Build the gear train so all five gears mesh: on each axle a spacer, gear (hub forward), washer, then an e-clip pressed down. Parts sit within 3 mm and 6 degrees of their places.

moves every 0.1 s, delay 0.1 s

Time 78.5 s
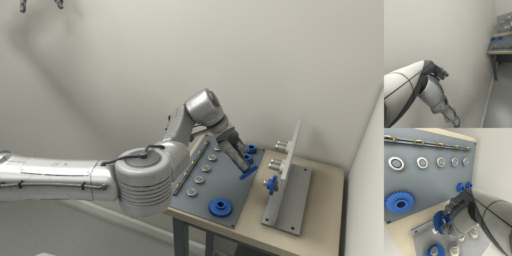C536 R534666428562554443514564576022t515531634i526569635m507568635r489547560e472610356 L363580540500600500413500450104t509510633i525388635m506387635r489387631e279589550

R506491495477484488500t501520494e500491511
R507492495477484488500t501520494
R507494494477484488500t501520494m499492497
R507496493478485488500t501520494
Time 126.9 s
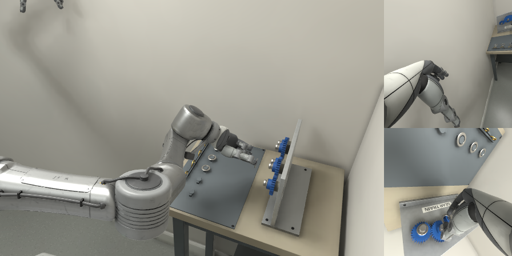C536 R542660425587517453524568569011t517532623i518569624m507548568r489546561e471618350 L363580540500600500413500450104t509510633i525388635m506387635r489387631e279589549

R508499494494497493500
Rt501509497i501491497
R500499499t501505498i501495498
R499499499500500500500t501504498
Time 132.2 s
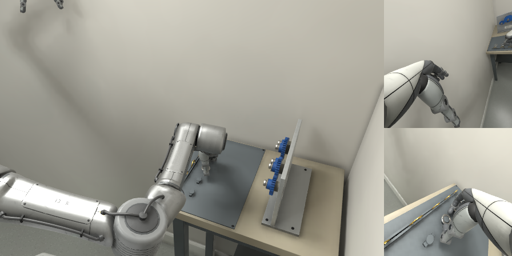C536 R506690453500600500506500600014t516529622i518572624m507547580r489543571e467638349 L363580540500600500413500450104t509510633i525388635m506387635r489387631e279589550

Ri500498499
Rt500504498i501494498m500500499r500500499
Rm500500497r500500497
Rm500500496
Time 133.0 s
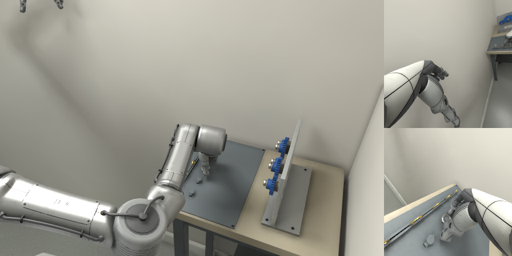C536 R506690453500600500506500600011t517532622i518569623m507547575r489544567e467638349 L363580540500600500413500450104t509510633i525388635m506387635r489387631e279589550

R499495499
R500490499t500509498i501491497m500500497r500501497
R502486498496499495500t501510497i502490496m500501497
R505485497492497489500t501511497r500501498
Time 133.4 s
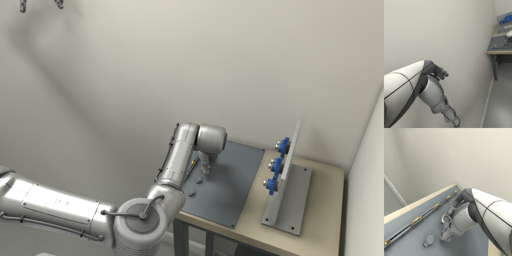C536 R506689453500600500506500600010t517532622i518569624m507547572r489545563e467637349 L363580540500600500413500450104t509510633i525388635m506387635r489387631e279589550

R509483496487495483500t501511497i502489496m500501498r500501498
R514482494484495479500t501509497i501491496m500501498
R520481492482494476500t501508497i501492497
R525481489481494475500t501509497i502491496
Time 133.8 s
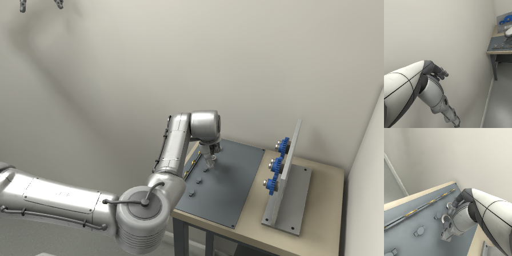C536 R511682451521597485502515599011t517532623i518569624m507549569r489546561e469631352 L363580540500600500413500450104t509510633i525388635m506387635r489387631e279589550

R529481487481494475500t501510497i502490496
R531482485481494475500t501511497
R533483484481493476500t501511497
R533485484481493476500t501511496
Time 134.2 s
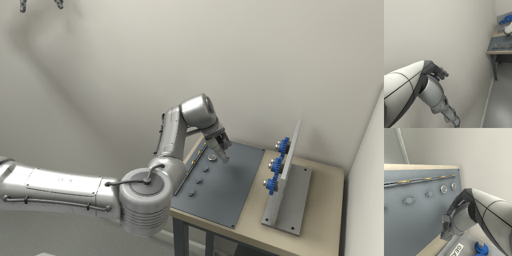C536 R523674445554577465504540592011t517532623i519569624m507549568r489547561e471624357 L363580540500600500413500450104t509510633i525388635m506387635r489387631e279589550

R533486484481494475500
R532488484481494475500e501494509
R530491485481494475500
R528493485482494476500
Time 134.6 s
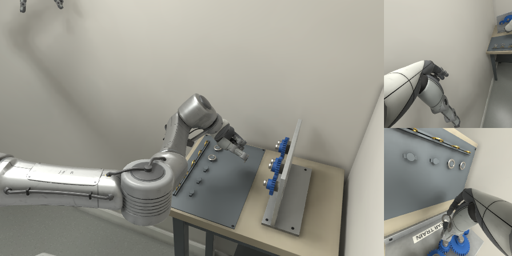C536 R538667439578543454513560579011t517532622i518569624m507549568r489547561e471620360 L363580540500600500413500450104t509510633i525388635m506387635r489387631e279589550

R522496488485494480500
R518498490488495485500
R510499494493497491500
R503499497t501509497i501491496
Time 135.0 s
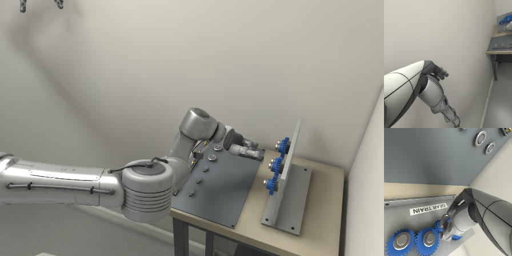C536 R548664434589509455526570566011t517532622i518569624m507549568r489547561e471622362 L363580540500600500413500450104t509510633i525388635m506387635r489387631e279589550

Rt500505498i500494497r500500499
Rt500504499i500495498r499500500
R500499498501501501500m500499501r500500501
R506499496502504505500
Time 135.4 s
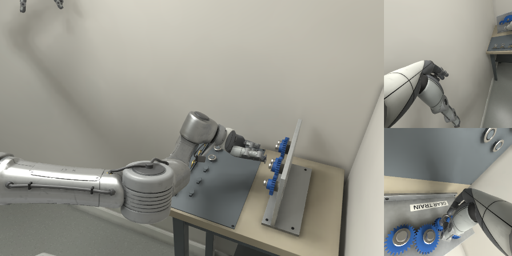C536 R549664434589505456528571565011t517532622i518569623m507549568r489546560e471622361 L363580540500600500413500450104t509510633i525388635m506387635r489387631e279589550

R511498494504506508500
R510498494503505507500t501505498
R507498495
R505499496497500502500
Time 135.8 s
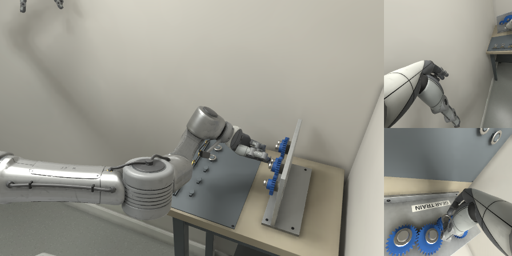C536 R553664432586514450526571565011t517532622i518569623m507548569r489547561e471621363 L363580540500600500413500450104t509510633i525388635m506387635r489387631e279589550

R504499497494500503500
R504499497491500504500
R504499497490500505500
R503499497490500505500
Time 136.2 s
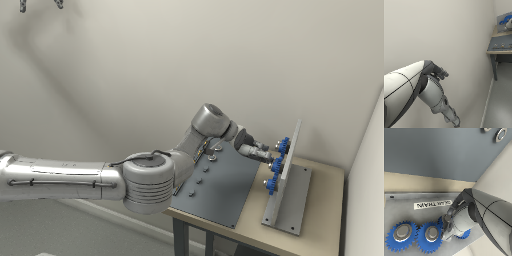C536 R555664431585514449523577560011t517532622i518569624m507548569r489547561e472620366 L363580540500600500413500450104t509510633i525388635m506387635r489387631e279589550

R502499498491500504500
R500499498494500502500
R499499498498500501500
Rt500504499i501495498
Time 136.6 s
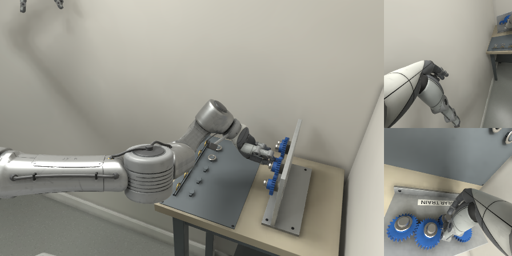C536 R556664431584512448519585550011t517532622i518569624m507548569r489547561e471618371 L363580540500600500413500450104t509510633i525388635m506387635r489387631e279589550

Rt500504499
Rt500503499i501496498
R500499498t500501500i500499500
R501500498t500499500i500501500
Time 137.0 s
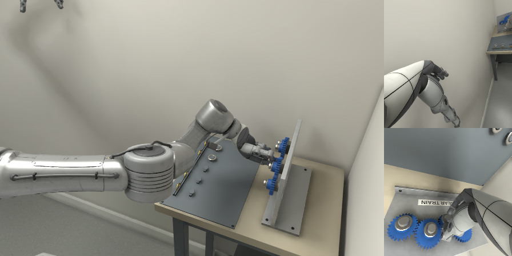C536 R556664431584512448519585550011t517532622i518570624m507548569r489547561e471618371 L363580540500600500413500450104t509510633i525388635m506387635r489387631e279589550

hold
R500499498t500499500i500501500
Rt500498500i500502500
R498499499t499496500i499504500
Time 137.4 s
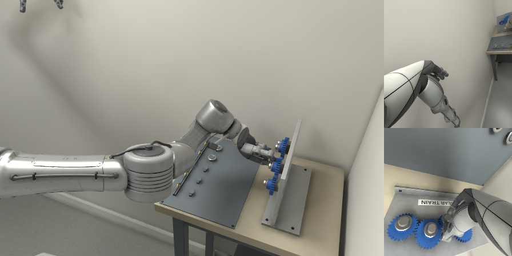C536 R556664431584512448519585550012t516531622i518571624m507548569r489547561e471618371 L363580540500600500413500450104t509510633i525388635m506387635r489387631e279589550

R494499501t499493500i499508500m500499503r500499503
R490499503501500501500t499492500i499508500m500500506r500499505
R486500506505502504500m500500507r500499506
R483500510509504509500m500500506r500499505
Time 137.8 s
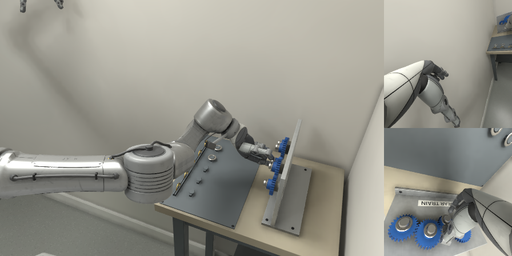C536 R554664432584513448518585550023t515524622i517578624m507547572r489546564e471618371 L363580540500600500413500450104t509510633i525388635m506387635r489387631e279589550

R479502514515506514500m500500505r500498504
R476503519519508518500m500500503r500499503e499497506
R473506521521509520500m500500502r500499502e499498505
R470508524522509520500
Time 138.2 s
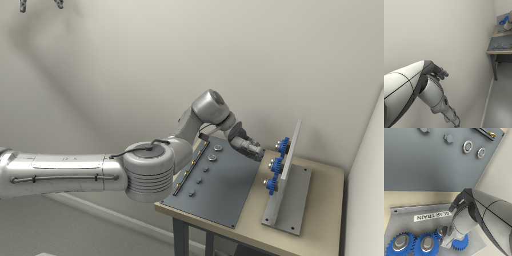C536 R546666438576537446508576564027t515521622i517581624m507547579r489544570e471617371 L363580540500600500413500450104t509510633i525388635m506387635r489387631e280589550

R468511526522509520500
R468512527522509520500
R468514527521509520500
R469516526522508520500
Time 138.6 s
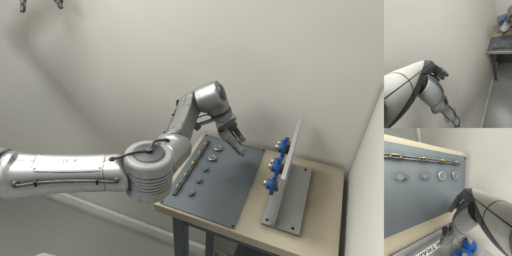C536 R532672449554571454500554584027t515521622i517581624m507547580r489543571e471619372 L363580540500600500413500450104t509510633i525388635m506387635r489387631e280589550

R471515525522508520500
R474516521522509520500
R477516518522509520500
R482517514521508520500
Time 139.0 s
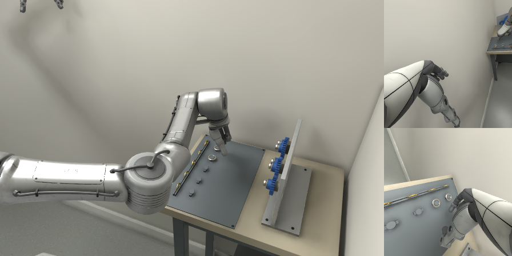C536 R519679461527593474499527596027t515521622i517581624m507547580r489543571e470627371 L363580540500600500413500450104t509510633i525388635m506387635r489387631e280589550

R487516509518507517500e496521492
R492514505514506513500
R496508502508503507500
hold
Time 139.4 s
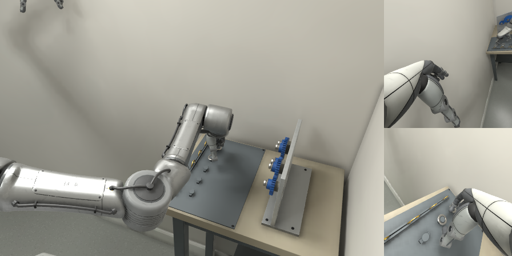C536 R513686466502600497506503600027t515521622i517581624m507547580r489543571e469636366 L363580540500600500413500450104t509510633i525388635m506387635r489387631e280589550

R499500499501500500500
hold
R500499498
hold
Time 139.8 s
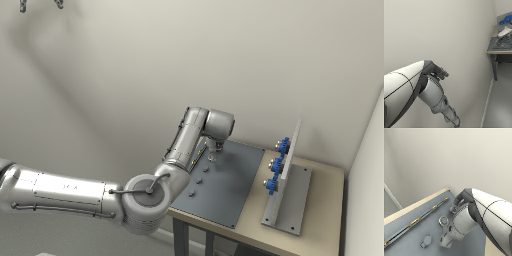C536 R512687467500600500507500600027t515521622i517581624m507547580r489543571e468637366 L363580540500600500413500450104t509510633i525388635m506387635r489387631e280589550

hold
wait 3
R498504499t500503500i500496500
R498509499t501506500i501493500
R498509498t501509500i501491500
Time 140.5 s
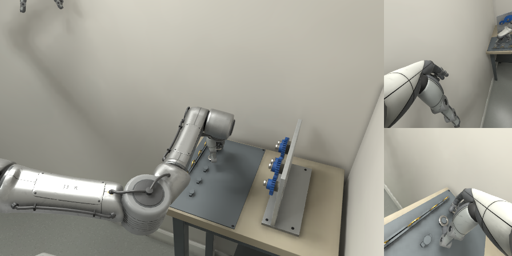C536 R512687467500600500507500600026t515522622i517580624m507547580r489543571e468638366 L363580540500600500413500450104t509510633i525388635m506387635r489387631e280589550

R499505498t502511500i501490500
R499502499t500501500i500497499
Rt500505499i501494498m500500498r500501498
Rt500504499m500500496r500500497
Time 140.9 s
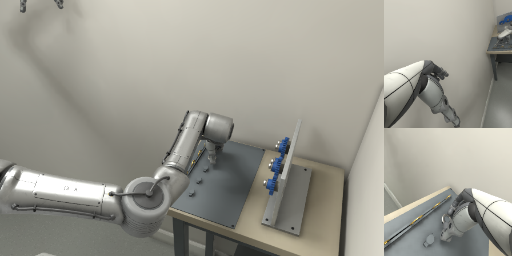C536 R512690467500600500507500600011t517531622i518570624m507547580r489543571e468639366 L363580540500600500413500450104t509510633i525388635m506387635r489387631e280589550

Rt500505499i501494499r500500497
Rt500506498i501494498m500500497r500500497
R500500498t500507498i501493497m500500497r500500497
Rt500508498i501492497m500500497r500500497
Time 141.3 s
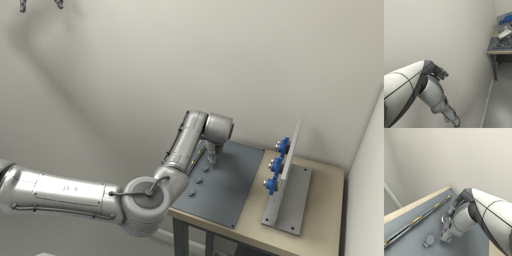C536 R512690467500600500507500600012t516531622i518569624m507547576r489544567e468639366 L363580540500600500413500450104t509510633i525388635m506387635r489387631e280589550

Rt501509498m500500497r500501497
R500499498t501510497i502490496m500500497
R500495498t501511497m500500497r500501498
R500490499499500499500
